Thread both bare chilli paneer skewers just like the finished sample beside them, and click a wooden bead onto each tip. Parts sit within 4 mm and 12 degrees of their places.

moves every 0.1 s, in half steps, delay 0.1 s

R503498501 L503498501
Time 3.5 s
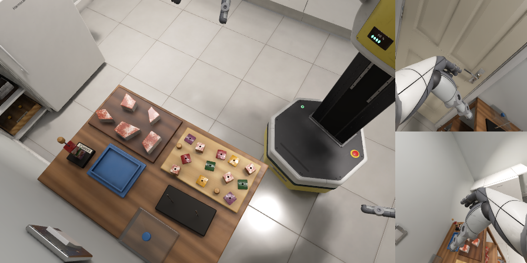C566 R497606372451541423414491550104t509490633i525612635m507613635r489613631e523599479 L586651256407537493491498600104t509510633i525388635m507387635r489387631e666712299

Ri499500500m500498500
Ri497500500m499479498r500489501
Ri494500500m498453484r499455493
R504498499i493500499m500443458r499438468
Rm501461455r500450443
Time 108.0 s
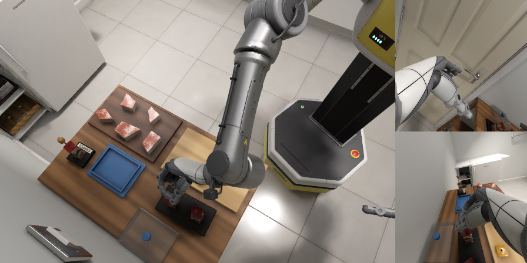C566 R472674282448570452433501574000t519545621i520554622m507548568r489547560e537608364 L586651255407536493491498600104t509510633i525388635m507387635r489387631e666712298

R500496506t501507496i502495495m500500502r500499502
R502490506t499493500i500509500m500498507r500499505
R502488506t497483502i498519502m500499508r500496508
R503492503t497483502i497518502m500498509r500497507
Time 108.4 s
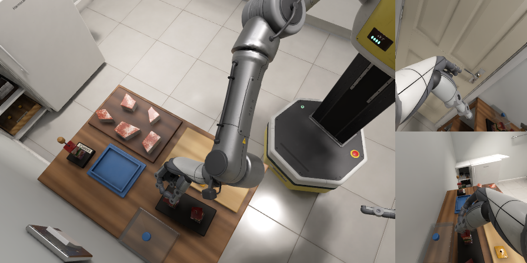C566 R472673283448571452432500574000t518542620i521560622m507547572r489545564e537606365 L586651255407537493491498600104t509510633i525388635m507387635r489387631e665712298

R504508500i498510501m500500506r500499506
R504520500t499497500i499502500
R503520501i500499500
R501514504t500501500i500498500
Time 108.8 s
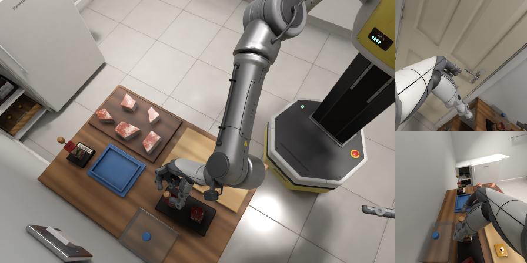C566 R472676282448571452432500574017t516528622i518574624m507547580r489543571e537608364 L586651255407537493491498600104t509510633i525388635m507387635r489387631e666712298

R501508504
Rt500502500
Ri500499500
Rt500500501
R501498504t500503500i500496500
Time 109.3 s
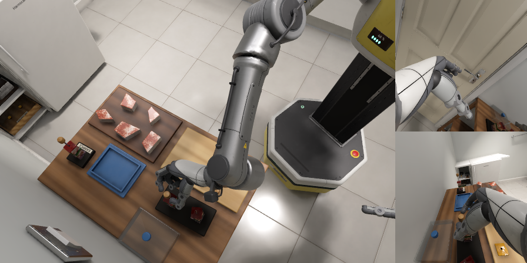C566 R472677282448571452432500574014t516530622i518572624m507547580r489543571e537609363 L586651255407537493491498600104t509510633i525388635m507387635r489387631e666712298

Rt501505500i500495500
Rt501505500i500495500
Rt501505500i501495500
Rt501505500i501495500
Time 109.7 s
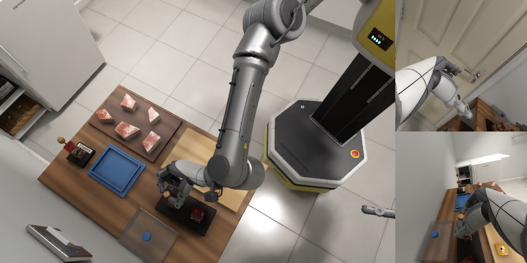C566 R472677282448571452432500574007t517534622i518567624m507547580r489543571e537609363 L586651255407537493491498600104t509510633i525388635m507387635r489387631e666712298

Rt500501500i500499500
Rt500502499i500497498m500500499r500500498
Rm500500497r500500497
R501496504t501504499i501496499m500500496r500500497
R501494504r500500497
R501492504m500500497
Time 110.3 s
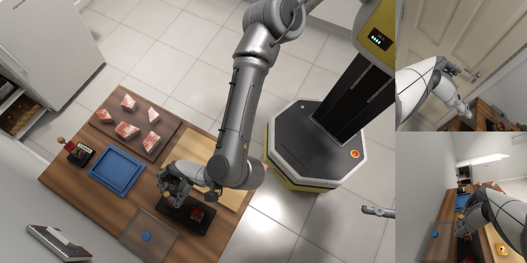C566 R472677282448571452432500574005t517535622i519566624m507547576r489543568e537609364 L586651255407537493491498600104t509510633i525388635m507387635r489387631e666712298

R501490504i500496498r500501498
hold
R501494504
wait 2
Rt500503499i500497499
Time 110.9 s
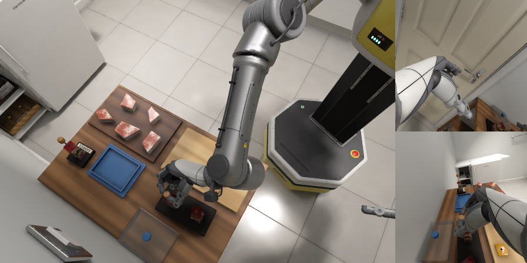C566 R472676282448571452432500574005t517536622i518566624m507547574r489544566e537608364 L586651255407537493491498600104t509510633i525388635m507387635r489387631e666712298

Rt500501500i500499500
Rt500499500i500501500
hold
Rt500499500
Rt500499500i500501500
Rt500497500i500503500
Rt499495499i499505499m500500502r500500502
Rm500500504r500499503
Rt500498500m500500504r500499504
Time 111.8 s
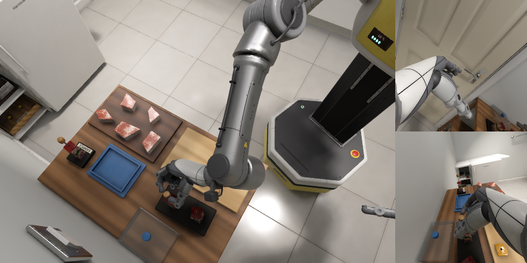C566 R472676282448571452432500574013t516531622i518571624m507547575r489544567e537608364 L586651255407537493491498600104t509510633i525388635m507387635r489387631e666712298

R502498506t500499500i500501500m500500503
R509494512500498500500t499496500i499504500m500500502r500500502
R517488517502494499500t499493500i499507500
R521488522503484497500m500500501r500500501
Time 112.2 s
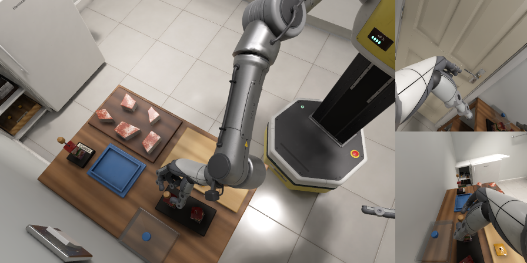C566 R473676283448571452432500573016t516528622i517574624m507547579r489543570e537607364 L586651255407537493491498600104t509510633i525388635m507387635r489387631e666712298

R524492523504476494500e479460534
R524494519506472493500
R528502513508470493500
R528510506509468495500
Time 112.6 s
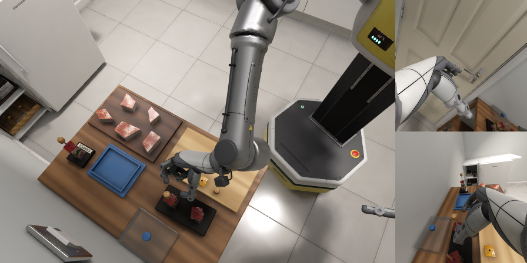C566 R479674287458574447421500561025t515523622i517579624m507547580r489543571e532597372 L586651255407537493491498600104t509510633i525388635m507387635r489387631e666712298

R525514499507466495500
R524516495507468495500
R521518494509468495500
R519518493509468496500
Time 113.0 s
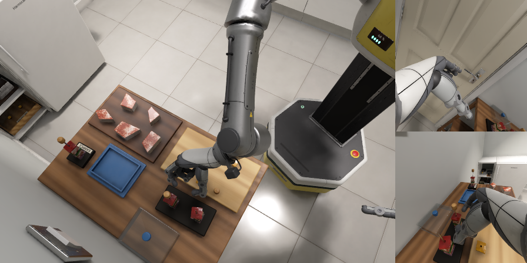C566 R485678286475578443409500540025t515522622i517579624m507547580r489543571e529595377 L586651255407537493491498600104t509510633i525388635m507387635r489387631e666712298

R518520491507468497500
R517520489507470497500
R515520488506474498500
R515518488504482499500
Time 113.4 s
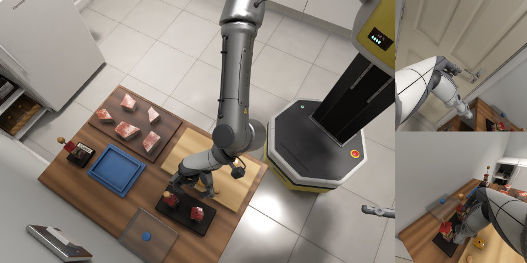C566 R490683283490583445402500517025t515522622i517579624m507547580r489543571e527596380 L586651255407537493491498600104t509510633i525388635m507387635r489387631e666712298

R514516491502490499500
R509510496
hold
hold
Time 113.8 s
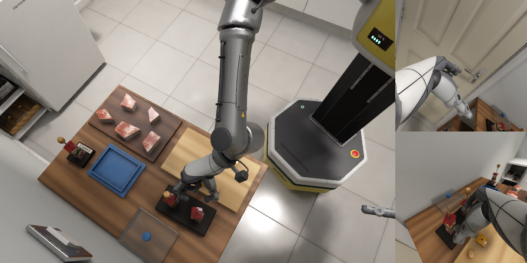C566 R492687281495584446400500508025t515522622i517579624m507547580r489543571e526599380 L586651255407537493491498600104t509510633i525388635m507387635r489387631e666712298

hold
R500502496
R501506487
R501508480
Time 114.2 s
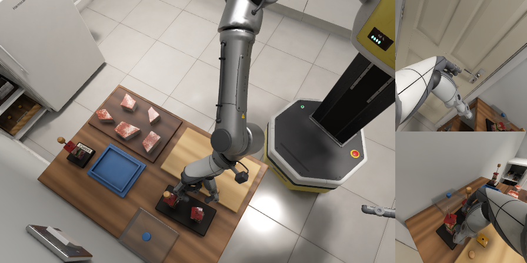C566 R492687280496584446400500508025t515522622i517579624m507547580r489543571e526599379 L586651255407537493491498600104t509510633i525388635m507387635r489387631e666712298

R498508477
R498506479
R501504485
R500500489
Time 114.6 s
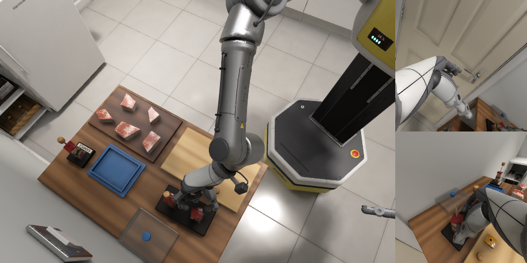C566 R492689274496584446400500509025t515522622i517579624m507547580r489543571e528604374 L586651255407537493491498600104t509510633i525388635m507387635r489387631e666712298

R500500494
hold
R501498502
Rt500502500i500498500
Rt501505500i501495500
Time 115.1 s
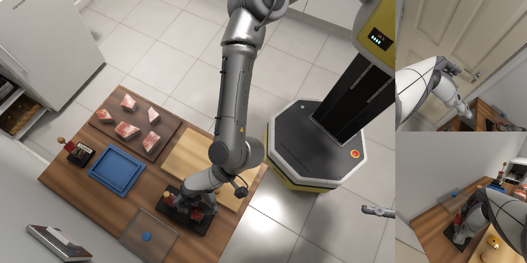C566 R492690273496584446400500508025t515523622i517579624m507547580r489543571e529605374 L586651255407537493491498600104t509510633i525388635m507387635r489387631e666712298

Ri501495500
Rt501505500i501495500
Rt501504500i501495500
Rt500504500i500495500
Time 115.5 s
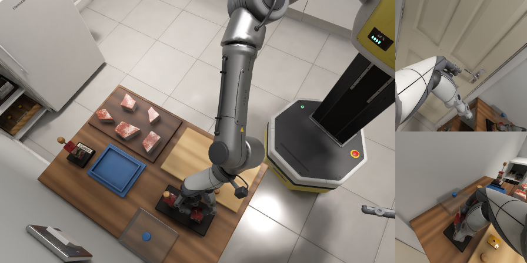C566 R492690273495584446400500508016t516528622i518573624m507547580r489543571e529605373 L586651255407537493491498600104t509510633i525388635m507387635r489387631e666712298

Rt500499500i500498500
Rt500502500i500498499m500500499r500500499
Rt500504499i500497498m500500497r500500497
R501498504500508500500t500505499i500496499m500500496
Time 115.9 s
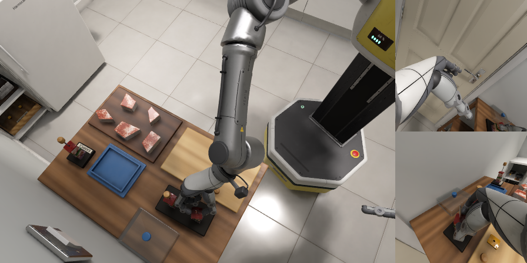C566 R492690273495584446400500509014t516529622i518571624m507547579r489543571e529605374 L586651255407537493491498600104t509510633i525388635m507387635r489387631e666712298

R503498503500518500500t500505499r500500497
R503498503500526500500m500500497r500500497
R504498500500532500500t500504499m500500497r500500497
R503498501500534500500t500504499m500500497r500501497
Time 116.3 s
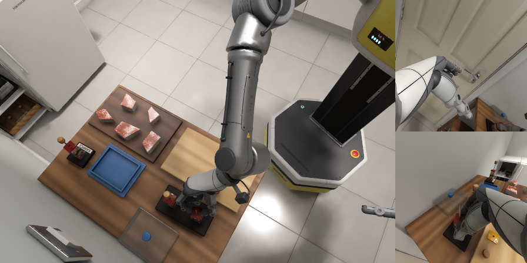C566 R492690273488584447403500523013t516530622i518570624m507547575r489544566e531606370 L586651255407537493491498600104t509510633i525388635m507387635r489387631e666712298

R503498501500532500500t500504499m500500498
R503498503501528502500
R503498503501522502500t500503499i500497499
R501498502500514500500t500501500i500499500
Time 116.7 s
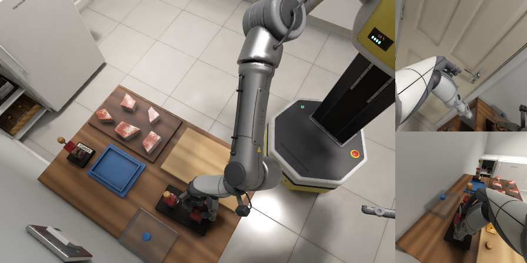C566 R492690273476584451411500545013t516530622i518570624m507547572r489545564e537609364 L586651255407537493491498600104t509510633i525388635m507387635r489387631e666712298

Rt500499500i500501500
R501498504
Rt500499500i500501500
R501498504t500499500i500501500
Rt500497500i500503500
Rt499494500i499507500m500500503r500499502
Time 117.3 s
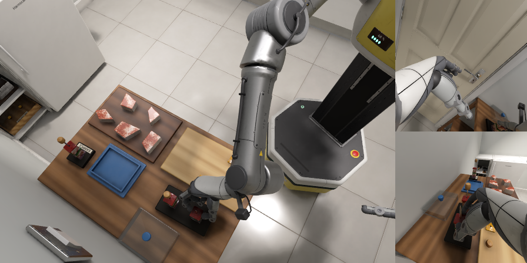C566 R492690273474584452413500548016t516528622i518572624m507547572r489545564e539610362 L586651255407537493491498600104t509510633i525388635m507387635r489387631e666712298

Rm500500505r500499505
Ri499504499m500500506r500499505
Rr500500504
Rm500500503
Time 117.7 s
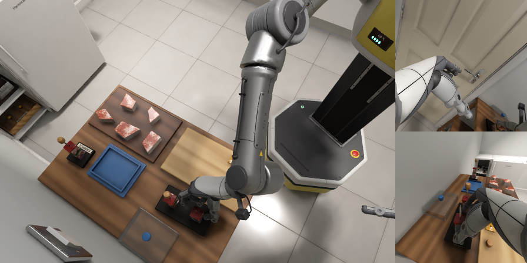C566 R492690273474584452412500548025t515522622i517579624m507547577r489543568e539610362 L586651255407537493491498600104t509510633i525388635m507387635r489387631e666712298

Rr500500502
hold
hold
R506496515
R514492527
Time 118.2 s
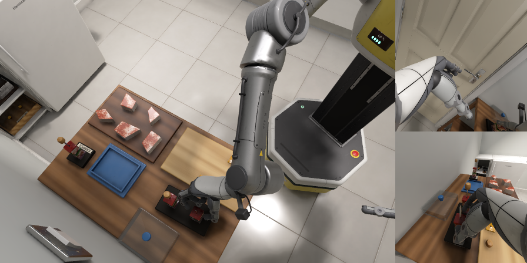C566 R492690273474584452412500548025t515522622i517580623m507547580r489543571e539610362 L586651255407537493491498600104t509510633i525388635m507387635r489387631e666712298

R525490544
R534492555498500501500t500502500i500499500
R534498555496502501500t501505500i501495500e491466516
R533506547493508505500
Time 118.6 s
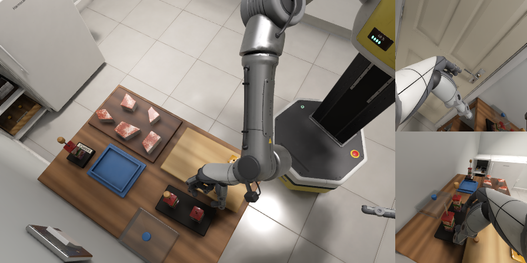C566 R498688283473583451413500548024t515523622i517579623m507547580r489543571e535602367 L586651255407537493491498600104t509510633i525388635m507387635r489387631e666712298

R534516543486512509500t501505500i501496500
R538522543483516511500t500503499
R537524541483516511500t501509498i501492498m500500497r500500498
R533524537485514510500t500501500i500499500m499500500r499500500
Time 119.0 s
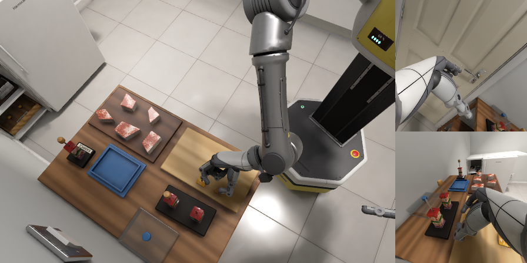C566 R505692292463575445417500556016t516529622i518573623m507547580r489543571e536598367 L586651255407537493491498600104t509510633i525388635m507387635r489387631e666712298

R526522529490510508500t500507499i500494498m500500499r500500499
R519516521495506504500t499497501i499503501m500500502r500500501
R511508513
R505502507
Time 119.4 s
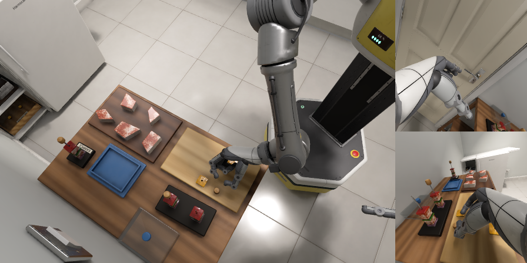C566 R509696297456569443421500561011t517532622i518571623m507547580r489543571e538600365 L586651255407537493491498600104t509510633i525388635m507387635r489387631e666712298

hold
Rt500499500
R500500500
R495506493
R491514486
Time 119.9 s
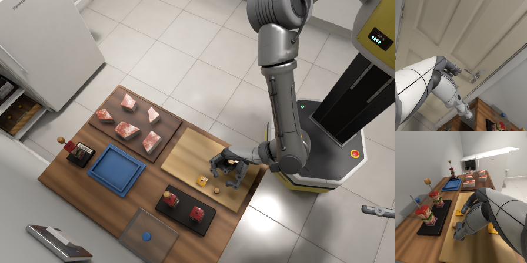C566 R510696297456570443421500561015t516529622i518573623m507547580r489543571e538601364 L586651255407537493491498600104t509510633i525388635m507387635r489387631e666712298

R488522481
R485526478
R487526483
R492522490
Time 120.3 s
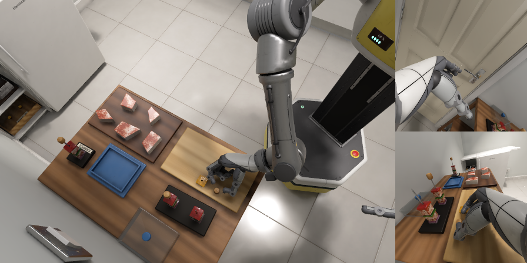C566 R507701292456570443421500561015t516529622i518573623m507547580r489543571e539607362 L586651255407537493491498600104t509510633i525388635m507387635r489387631e666712298

R497516497
R500510500t500502500i500499500
R501504502t501505500i501496500
hold
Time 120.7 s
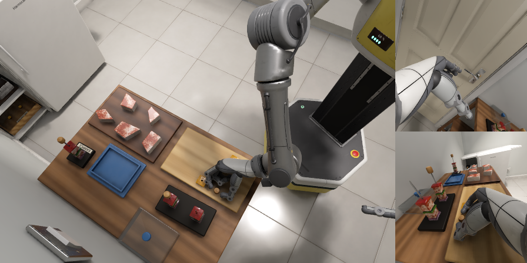C566 R506706291456570443421500561015t516529622i518573623m507547580r489543571e540611361 L586651255407537493491498600104t509510633i525388635m507387635r489387631e666712298

R500500504t501505500i501496500
Rt501505500i500496500
Rt501505500i500496500
R501498502t500501500i500498500
